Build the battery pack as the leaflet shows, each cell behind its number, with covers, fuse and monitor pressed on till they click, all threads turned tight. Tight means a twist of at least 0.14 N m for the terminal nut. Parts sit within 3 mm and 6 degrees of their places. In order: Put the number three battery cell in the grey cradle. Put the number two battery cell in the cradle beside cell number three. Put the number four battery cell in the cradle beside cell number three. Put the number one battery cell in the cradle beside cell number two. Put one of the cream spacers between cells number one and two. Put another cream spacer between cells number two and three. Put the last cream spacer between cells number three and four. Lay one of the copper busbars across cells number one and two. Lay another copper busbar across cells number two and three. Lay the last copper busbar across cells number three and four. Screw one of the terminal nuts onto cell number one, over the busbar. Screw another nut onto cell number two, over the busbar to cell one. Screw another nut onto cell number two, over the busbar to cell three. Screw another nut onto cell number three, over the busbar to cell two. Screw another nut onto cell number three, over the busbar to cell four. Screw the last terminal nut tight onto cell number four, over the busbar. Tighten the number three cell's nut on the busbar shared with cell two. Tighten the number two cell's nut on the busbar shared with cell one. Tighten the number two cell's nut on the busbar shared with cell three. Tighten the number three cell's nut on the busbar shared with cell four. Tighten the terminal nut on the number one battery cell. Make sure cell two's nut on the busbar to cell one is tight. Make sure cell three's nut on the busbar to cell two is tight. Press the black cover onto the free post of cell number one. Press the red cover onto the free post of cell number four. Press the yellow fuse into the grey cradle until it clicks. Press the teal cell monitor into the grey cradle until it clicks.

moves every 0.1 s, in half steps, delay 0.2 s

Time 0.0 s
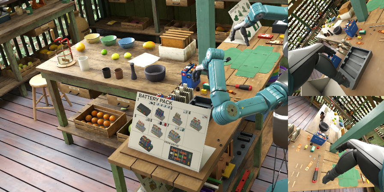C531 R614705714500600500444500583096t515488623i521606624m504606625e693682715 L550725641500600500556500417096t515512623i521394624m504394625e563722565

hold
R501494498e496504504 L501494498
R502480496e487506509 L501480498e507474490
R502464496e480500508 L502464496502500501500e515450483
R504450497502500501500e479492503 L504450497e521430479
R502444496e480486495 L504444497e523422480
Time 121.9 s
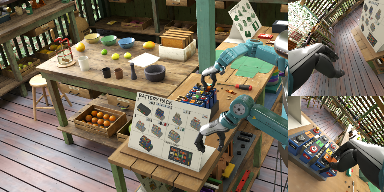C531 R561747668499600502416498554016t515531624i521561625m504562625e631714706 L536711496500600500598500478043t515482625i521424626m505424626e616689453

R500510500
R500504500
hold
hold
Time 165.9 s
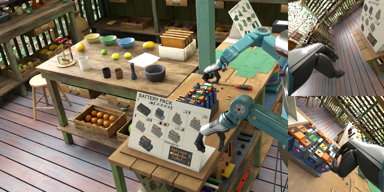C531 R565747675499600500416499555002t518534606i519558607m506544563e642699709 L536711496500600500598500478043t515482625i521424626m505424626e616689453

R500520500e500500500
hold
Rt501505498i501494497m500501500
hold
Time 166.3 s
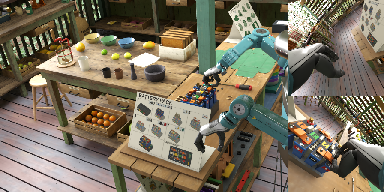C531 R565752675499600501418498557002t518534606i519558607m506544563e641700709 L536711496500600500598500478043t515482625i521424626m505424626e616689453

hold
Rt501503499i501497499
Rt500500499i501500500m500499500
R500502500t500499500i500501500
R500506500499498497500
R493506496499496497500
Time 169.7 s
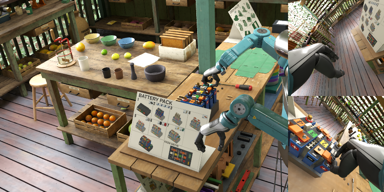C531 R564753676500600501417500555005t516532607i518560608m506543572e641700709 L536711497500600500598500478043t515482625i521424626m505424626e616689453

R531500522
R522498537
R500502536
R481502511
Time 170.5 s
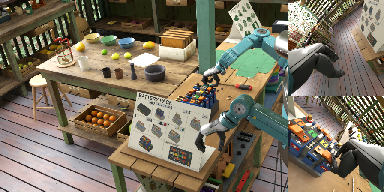C531 R564753676500600501417500555005t516532607i518560608m506543573e641701709 L536711497500600500598500478043t515482625i521424626m505424626e616689453

R534500521
R522498537
R500502536
R480502513
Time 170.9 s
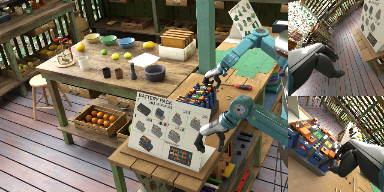C531 R566752673499600501416499555004t518533607i518561608m506543574e642700710 L536711496500600500598500478043t515482625i521424626m505424626e616690453

R466500479
R477500462
R501500462
R519500489
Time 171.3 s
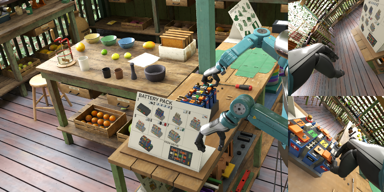C531 R564753676500600501417500555005t516532607i518560608m506543574e641701709 L536711497499600500598500478043t515482625i521424626m505424626e616689453

R532500520
R522500537
R500500536
R480502513
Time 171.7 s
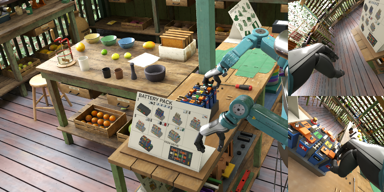C531 R566753673499600501416499555004t518533607i518561608m506543574e641701710 L536711496500600500598500478043t515482625i521424626m505424626e616689453

R469500478e461486483
R478500460e463484484
R500500464e480488490
R518502491
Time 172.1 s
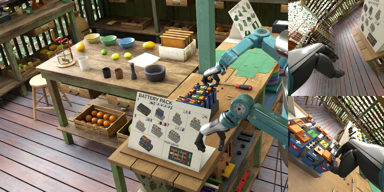C531 R564753676500600501417500555005t516532607i518560608m506543574e641701709 L536711497500600500598500478043t515482625i521424626m505424626e616689453

R532500520
R524498537
R500500536
R488502523
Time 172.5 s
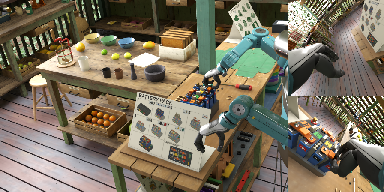C531 R566753673499600501416499555004t518533607i518562608m506543574e641700709 L536711496500600500598500478043t515482625i521424626m505424626e616689453

R488500510
R495500502
hold
hold
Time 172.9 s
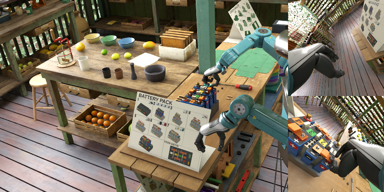C531 R565753679500600501417500555004t518533607i518560608m506543574e644701710 L536711496500600500598500478043t515482625i521424626m505424626e616689453

R487500478
R476500459
R488500456
R509500473
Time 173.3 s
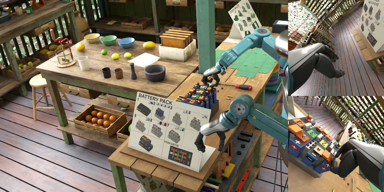C531 R564753676500600501417500555005t516532607i518560608m506543574e642701710 L536711497500600500598500478043t515482625i521424626m505424626e616689453

R528500507
R531500531t501501499
R511500537
R493502532
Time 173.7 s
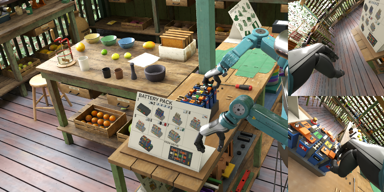C531 R566752673499600500416499555005t518533607i518562608m506543574e640701709 L536711496500600500598500478043t515482625i521424626m505424626e616689453

R474500498e477490488
R468500466e458480481
R487500458e467488486
R510500471t504501500e491498496
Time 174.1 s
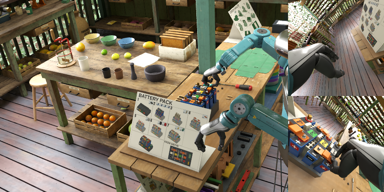C531 R564753676500600501417500555004t515533606i518560608m506543574e642701710 L536710497499600500598501478043t515482625i521424626m505424626e616689453

R526502506t502501500e524504510
R531500533
R513500538
R493504532t499500500
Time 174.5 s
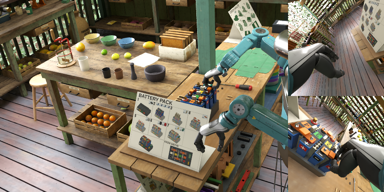C531 R566752673499600500416499555004t518533606i518561608m506543574e640700709 L536711496500600500598500478043t515482625i521424626m505424626e616689453

R472500497
R468500466
R487500458
R510500471t504502499
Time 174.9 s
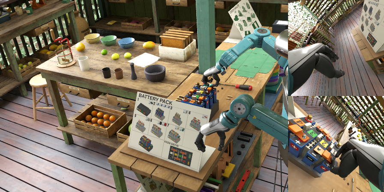C531 R564753676500600501417500555005t515532607i518560608m506543574e642701710 L536711497499600500598500478043t515482625i521424626m505424626e616689453

R529500505t503502499
R531500531i500499500
R511500537t500501500
R493504532
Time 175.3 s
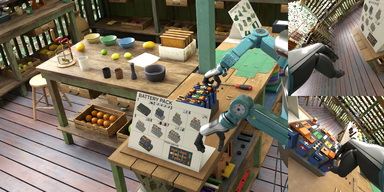C531 R566752673499600500416499555005t518533606i518562608m506543574e640700709 L536711496500600500598500478043t515482625i521424626m505424626e616689453

R472500497t499500501i500498499
R469500464e455482482 Le500502500
R487500458t502501500
R510500471
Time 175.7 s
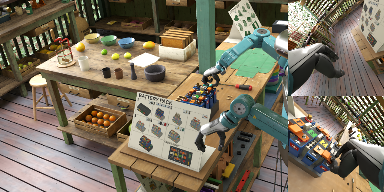C531 R564753676500600501417500556005t515532607i518561608m506543574e642701710 L536711497499600500598500478043t515482625i521424626m505424626e616689453

R528500507t503502499
R531500531t502501499
R511500537
R492504530t499500500
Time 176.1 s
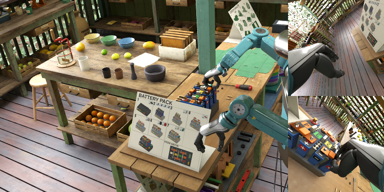C531 R566752673499600500416499555004t518533607i518562608m506543574e640700709 L536711496500600500598500478043t515482625i521424626m505424626e616690453

R473500496
R469500467
R487500458
R510500471t505502499
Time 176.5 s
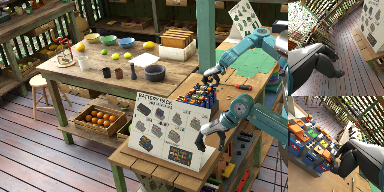C531 R564753676500600501417500555006t514532607i518561608m506543574e642701710 L536711497499600500598501478043t515482625i521424626m505424626e616690453

R528500507t503502499
R531498533
R510500538t500501500e531502509
R492502534
